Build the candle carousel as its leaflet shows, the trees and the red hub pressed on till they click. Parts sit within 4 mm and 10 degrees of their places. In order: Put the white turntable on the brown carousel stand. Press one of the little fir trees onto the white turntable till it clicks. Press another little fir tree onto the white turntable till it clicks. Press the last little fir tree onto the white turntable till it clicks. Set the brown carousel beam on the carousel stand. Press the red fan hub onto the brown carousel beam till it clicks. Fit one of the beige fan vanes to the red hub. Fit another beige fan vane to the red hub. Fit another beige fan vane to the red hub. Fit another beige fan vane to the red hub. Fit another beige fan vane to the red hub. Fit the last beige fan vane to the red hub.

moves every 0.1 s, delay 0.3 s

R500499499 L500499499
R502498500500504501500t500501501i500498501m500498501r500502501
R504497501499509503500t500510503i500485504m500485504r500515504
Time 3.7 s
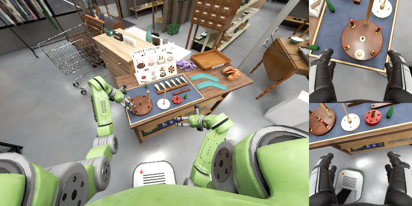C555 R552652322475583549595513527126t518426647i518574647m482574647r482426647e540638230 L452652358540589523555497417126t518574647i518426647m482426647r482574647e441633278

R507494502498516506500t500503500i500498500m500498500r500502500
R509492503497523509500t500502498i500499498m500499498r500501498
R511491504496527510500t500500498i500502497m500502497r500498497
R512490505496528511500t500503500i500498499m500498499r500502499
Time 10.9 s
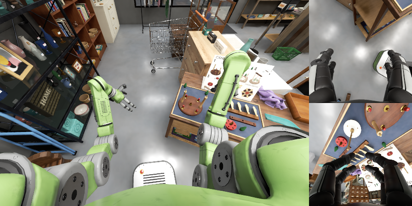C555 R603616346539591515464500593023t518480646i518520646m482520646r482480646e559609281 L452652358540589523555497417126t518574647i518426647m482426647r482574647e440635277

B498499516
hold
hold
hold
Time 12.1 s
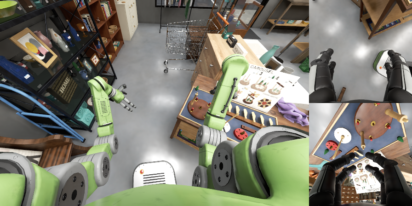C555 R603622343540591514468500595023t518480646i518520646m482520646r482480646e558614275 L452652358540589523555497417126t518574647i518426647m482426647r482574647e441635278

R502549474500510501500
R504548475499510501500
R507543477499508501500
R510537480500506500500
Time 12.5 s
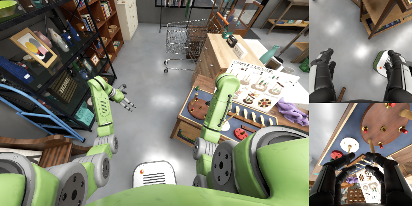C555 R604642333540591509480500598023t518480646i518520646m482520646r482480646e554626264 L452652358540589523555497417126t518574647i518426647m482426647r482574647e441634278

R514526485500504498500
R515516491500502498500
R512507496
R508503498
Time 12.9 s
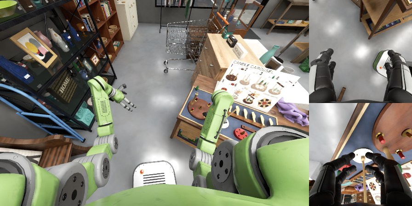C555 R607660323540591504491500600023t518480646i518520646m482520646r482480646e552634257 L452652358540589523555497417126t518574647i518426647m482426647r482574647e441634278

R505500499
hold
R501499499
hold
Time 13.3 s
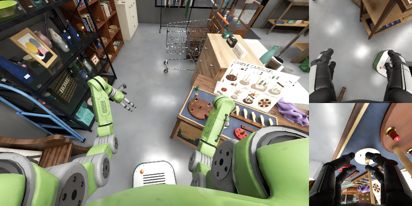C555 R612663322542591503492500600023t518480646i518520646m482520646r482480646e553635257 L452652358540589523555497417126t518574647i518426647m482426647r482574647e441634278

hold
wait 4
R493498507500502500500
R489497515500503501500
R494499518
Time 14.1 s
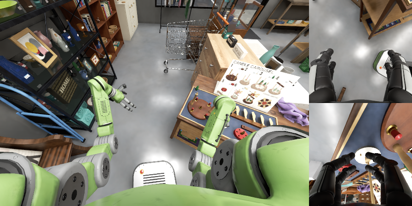C555 R613663322542591503492500600023t518480646i518520646m482520646r482480646e553635257 L452652358540589523555497417126t518574647i518426647m482426647r482574647e441634278

R502501515501501499500
R507501508
R507501502
R506500499
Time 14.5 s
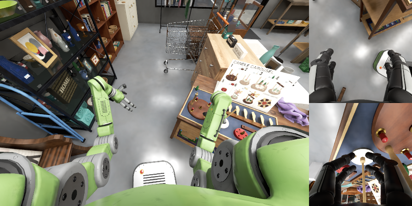C555 R611663328541591502495500600023t518480646i518520646m482520646r482480646e554634261 L452652358540589523555497417126t518574647i518426647m482426647r482574647e441634278

hold
hold
R500500499
hold
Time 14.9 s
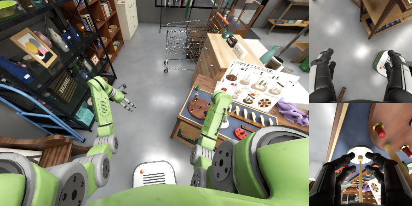C555 R613663330542591502495500600023t518480646i518520646m482520646r482480646e556634263 L452652358540589523555497417126t518574647i518426647m482426647r482574647e441634278

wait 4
R506500499499500500500
R513501500
R516502500
R515502500
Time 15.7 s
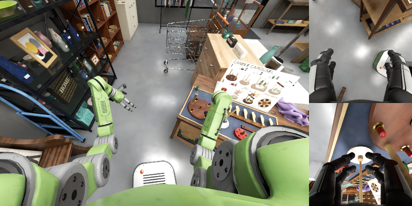C555 R613663330542591502495500600023t518480646i518520646m482520646r482480646e556634263 L452652358540589523555497417126t518574647i518426647m482426647r482574647e441634278

R511501500
R507500499
hold
hold
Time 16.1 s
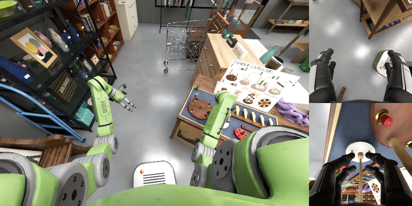C555 R620665330542591501495501600023t518480646i518520646m482520646r482480646e558634266 L452652358540589523555497417126t518574647i518426647m482426647r482574647e440634278

hold
Rt500505500i500496500m500496500r500504500
hold
Rt500505500i500496500m500496500r500504500
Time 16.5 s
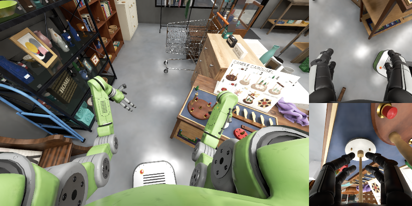C555 R621665330542591502495501600023t518480646i518520646m482520646r482480646e559634266 L452652358540589523555497417126t518574647i518426647m482426647r482574647e441634278

Rt500505500i500496500m500496500r500504500
Rt500504500i500496500m500496500r500504500
Rt500505500i500496500m500496500r500504500
Rt500505500i500496500m500496500r500504500
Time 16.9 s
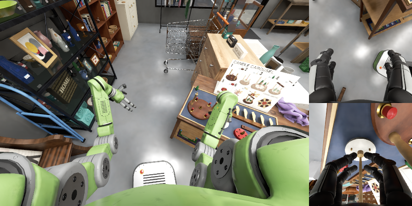C555 R621665330542591502495501600012t518486646i518515646m482515646r482485646e559634266 L452652358540589523555497417126t518574647i518426647m482426647r482574647e441634278

Rt500505500i500496500m500496500r500504500
Rt500505500i500496500m500496500r500505500
Ri500495500m500501500r500499500
R500499499i500495500m500501500r500499500
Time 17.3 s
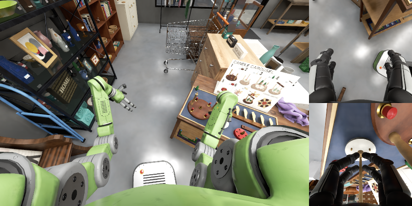C555 R621665330542591502495501600001t518493646i518510646m482511647r482489647e559634266 L452652358540589523555497417126t518574647i518426647m482426647r482574647e441634278

R500497499t500502499i500496498m500495498r500505498
R500494499t500505498i500494497m500491497r500509497
R500491499t500504498i500496498m500493498r500507498
R500492499i500496498
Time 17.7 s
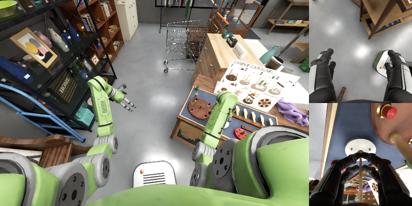C555 R621664330542591502495500600000t518495647i518508647m482511647r482489647e559634266 L452652358540589523555497417126t518574647i518426647m482426647r482574647e441634278

hold
R499498499
hold
hold
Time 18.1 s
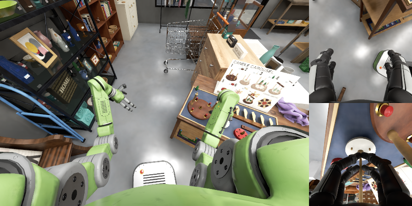C555 R621662330542591502495500600000t518495646i518508646m482510647r482490647e559633267 L452652358540589523555497417126t518574647i518426647m482426647r482574647e441634278

hold
Ri500496498
hold
Rt500502498
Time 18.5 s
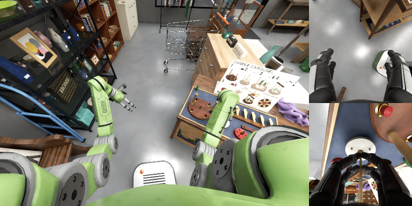C555 R621662330542591502495501600000t518495646i518508646m482510647r482490647e559633267 L452652358540589523555497417126t518574647i518426647m482426647r482574647e441634278

hold
R497493499500500501500t500502499
R492484498500501502500
R483474496500502505500
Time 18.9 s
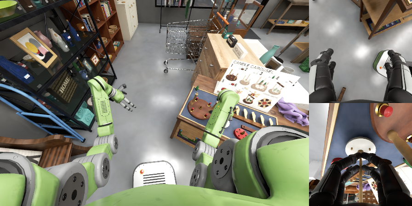C555 R621662330542591502495501600000t518495646i518508646m482510647r482490647e559633267 L452652358540589523555497417126t518574647i518426647m482426647r482574647e441634278

R473467495500502508500
R463466499499498508500e494474500 Le500500502
R455472504499493505500e488472494 Le500501501
R453480510499488502500e486478492 Le500501501
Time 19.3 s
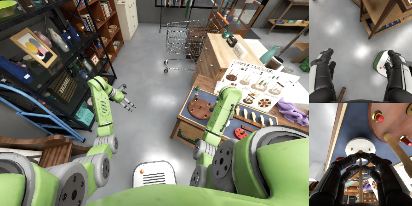C555 R614652329536593501497500600000t518495646i518508646m482510647r482490647e559629267 L452652358540589523555497417126t518574647i518426647m482426647r482574647e440634278

R455487515500484499500e487489496
R462490520501483496500e490496500
R470491523501483495500
R479493521502484496500
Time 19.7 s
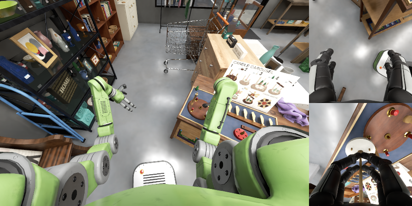C555 R596644334533594506481501598000t518495646i518508646m482510647r482490647e554620265 L452652358540589523555497417126t518574647i518426647m482426647r482574647e441635278

R487496516502486497500
R493498512501488498500
R497499509501489499500
R499501507501489499500
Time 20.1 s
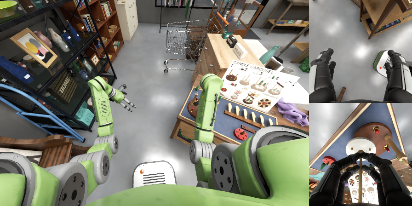C555 R586641343537592516459501591000t518495646i518508646m482510647r482490647e551621266 L452652358540589523555497417126t518574647i518426647m482426647r482574647e441635278

R500502506501489499500
R502503506501488499500
R503504506501487499500
R505506506501486499500
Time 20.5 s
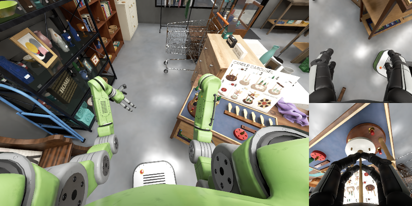C555 R585642347535591522444501583000t518495646i518508646m482510647r482490647e551623267 L452652358540589523555497417126t518574647i518426647m482426647r482574647e441635278

R507507507501484500500
R508508507502483500500
R509510506501482499500
R508510506501483499500
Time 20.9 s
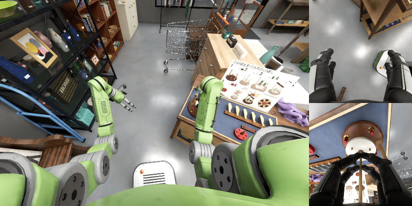C555 R587644351530591530428501570000t518495646i518508646m482510647r482490647e552625266 L452652358540589523555497417126t518574647i518426647m482426647r482574647e441635278

R507509505501486500500
R505509503501490500500
R503509501501493500500i500497499
R502507500
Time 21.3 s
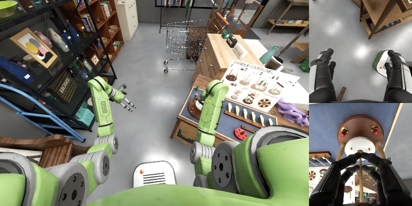C555 R590649354523590537413501550000t518495646i518508646m482510647r482490647e554627265 L452652358540589523555497417126t518574647i518426647m482426647r482574647e441635278

R500504499
hold
R499500499
hold
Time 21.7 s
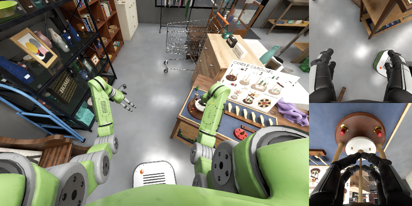C555 R591652355520590539411501545000t518495646i518508646m482510647r482490647e554629264 L452652358540589523555497417126t518574647i518426647m482426647r482574647e441635278

hold
hold
hold
hold
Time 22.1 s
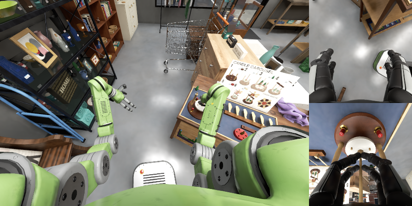C555 R591653355520590539411501545000t518495646i518508646m482510647r482490647e554629264 L452652358540589523555497417126t518574647i518426647m482426647r482574647e441635278

hold
hold
hold
hold
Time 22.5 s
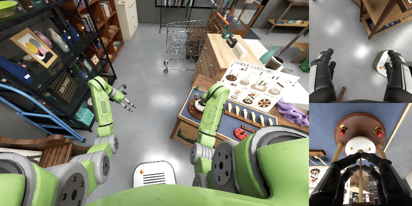C555 R591653355520590539411501545000t518495646i518508646m482510647r482490647e554629264 L452652358540589523555497417126t518574647i518426647m482426647r482574647e441635278

hold
hold
R500500498
R500501498499499499500
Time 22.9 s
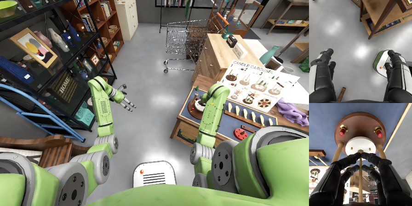C555 R591653355520590539411501545000t518495646i518508646m482510647r482490647e554629264 L452652358540589523555497417126t518574647i518426647m482426647r482574647e441635278

R500504498
R500506498
R500508498
R500509499
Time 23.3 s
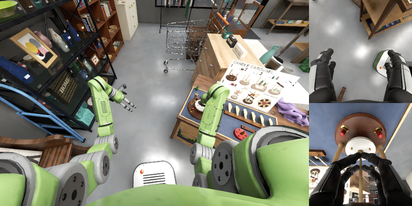C555 R591654354521590538410502544000t518495646i518508646m482510647r482490647e554629264 L452652358540589523555497417126t518574647i518426647m482426647r482574647e441635278

R500509499
R500508499
R499505498
hold
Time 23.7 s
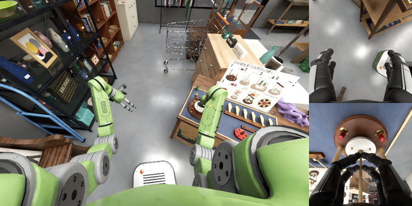C555 R591657354521590538410502544000t518495646i518508646m482510647r482490647e554630263 L452652358540589523555497417126t518574647i518426647m482426647r482574647e441635278

R500500499
hold
hold
hold
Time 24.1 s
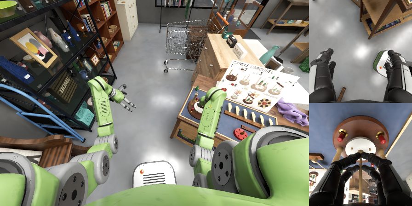C555 R591659354521590538410502544000t518495646i518508646m482510647r482490647e553631263 L452652358540589523555497417126t518574647i518426647m482426647r482574647e441635278

Rt500501499i500498499m500496498r500505498
Rt500495500i500503500m500501499r500500499
Rt500489500i500509500m500506499r500494499
Rt500488501i500510501m500508500r500492500
Rr500493500
Ri500503500
Ri500501500r500499500
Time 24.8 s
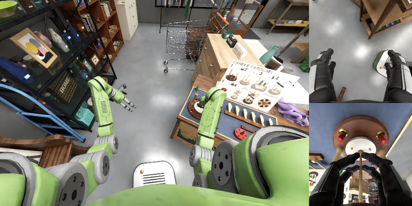C555 R591659354521590538410502544005t518490646i518511646m482512646r482488646e554631263 L452652358540589523555497417126t518574647i518426647m482426647r482574647e441635278

hold
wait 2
R496497491t500495500i500505500m500505500r500495500
R494495483499500501500
R501494477497501502500
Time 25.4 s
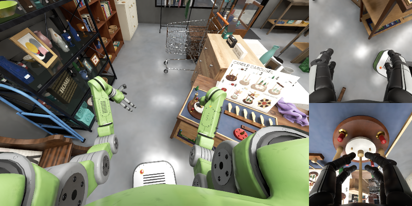C555 R591659354521590538410502544020t518482647i518518647m482518647r482482646e554631263 L452652358540589523555497417126t518574647i518426647m482426647r482574647e441635278

R512493474494501503500
R526493472494502503500
R537494471496504502500
R543495469498505501500
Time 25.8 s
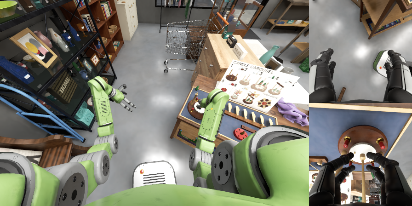C555 R592657346519592534411501545029t518477647i518523647m482523647r482477647e553630259 L452652358540589523555497417126t518574647i518426647m482426647r482574647e441635278

R544496469500504500500
R544496469500504500500
R543496468499505500500
R543496468498505500500
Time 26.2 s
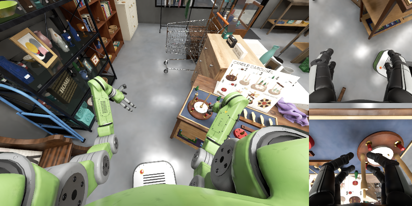C555 R609655333518593531413500549030t518477647i518523647m482523647r482477647e555629257 L452652358540589523555497417126t518574647i518426647m482426647r482574647e440635278

R543497468498505501500
R542497467497505502500
R542498466496505502500
R541499466495504502500
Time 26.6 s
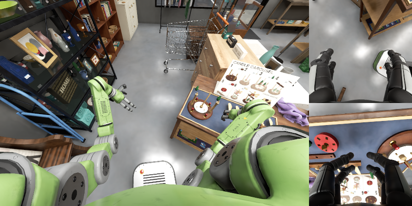C555 R627654319518594528417500555030t518477647i518523647m482523647r482477647e561627258 L452652358540589523555497417126t518574647i518426647m482426647r482574647e441635278

R540499466495504503500
R540500466494504504500
R539502467493504504500
R534506472493503504500
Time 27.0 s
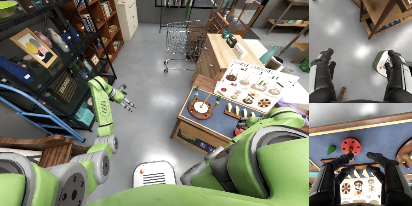C555 R645654305515596522420499560030t518477647i518523647m482523647r482477647e572623259 L452652358540589523555497417126t518574647i518426647m482426647r482574647e440635278

R528510478493502504500
R519513486495502503500
R511514492496501502500
R504512497
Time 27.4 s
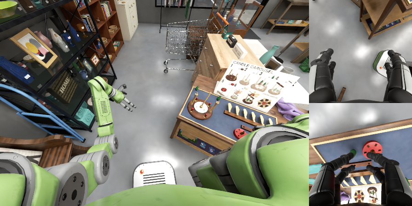C555 R660657292509599512423499563030t518477647i518523647m482523647r482477647e585617260 L452652358540589523555497417126t518574647i518426647m482426647r482574647e440635278

R500508499
R499504500
R499502499
hold
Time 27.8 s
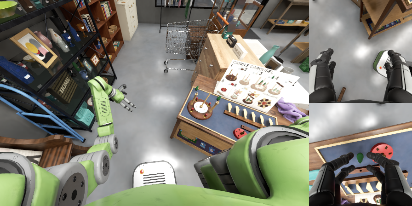C555 R663662290507599508423500564030t518477647i518523647m482523647r482477647e588617261 L452652358540589523555497417126t518574647i518426647m482426647r482574647e440635278

hold
hold
hold
hold
hold
